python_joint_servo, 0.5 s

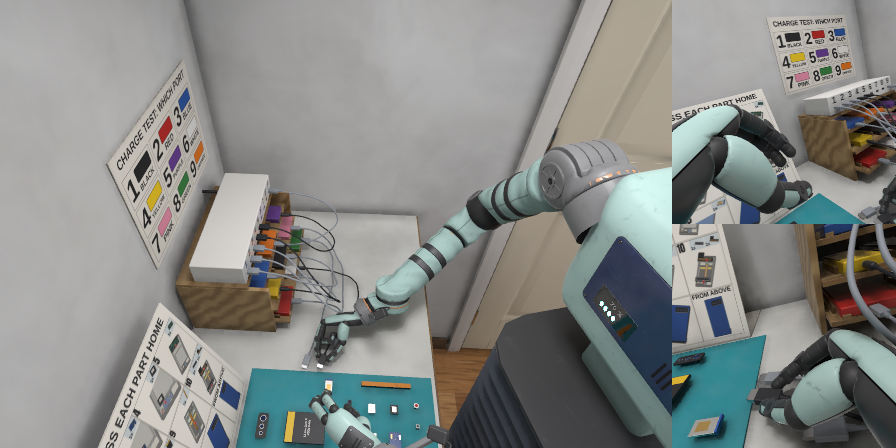R joints -1 40 -31 93 141 15 -41, 446 -248 21, 50 70 -51, 82 -58 0, 5, tips 13 26 104, 14 50 106, 6 38 54. L joints 50 38 -66 103 21 -19 83, 453 -66 208, 3 -72 -69, -78 42 -47, 26, tips 13 -20 104, 18 -58 105, 4 -58 105. Torso joints 324. Base. Camera 509 192 875, -14 -69 -71, -98 19 0
right.servo_j([-0.013, 0.697, -0.535, 1.625, 2.468, 0.266, -0.708])
right.gripper.move(0.005)
right.move_thumb(0.013, 0.026, 0.104)
right.move_index(0.014, 0.050, 0.106)
right.move_middle(0.006, 0.038, 0.054)
left.servo_j([0.874, 0.665, -1.157, 1.806, 0.359, -0.334, 1.457])
left.gripper.move(0.026)
left.move_thumb(0.013, -0.020, 0.104)
left.move_index(0.018, -0.058, 0.105)
left.move_middle(0.004, -0.058, 0.105)
torso.move(0.324)
base.move(0.000, 0.000, 0.000)

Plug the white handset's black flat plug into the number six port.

right.servo_j([-0.085, 0.768, -0.581, 1.925, 2.444, 0.658, -0.847])
right.gripper.move(0.000)
right.move_thumb(0.013, 0.030, 0.103)
right.move_index(0.014, 0.046, 0.104)
right.move_middle(0.006, 0.037, 0.056)
left.move_index(0.018, -0.059, 0.105)
